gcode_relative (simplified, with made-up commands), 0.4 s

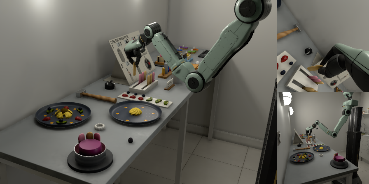R 671 -235 184, 3 -43 -90, 99 -11 8, 0, tips 20 42 149, 22 67 151, 8 53 78, -13 50 70. Base. Camera 35 1364 672, 33 -87 -36, -93 -37 3

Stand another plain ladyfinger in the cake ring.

G91 G1 X-9.4 Y96.5 Z3.8 A-0.1 B0.2 C2.3 S0.0
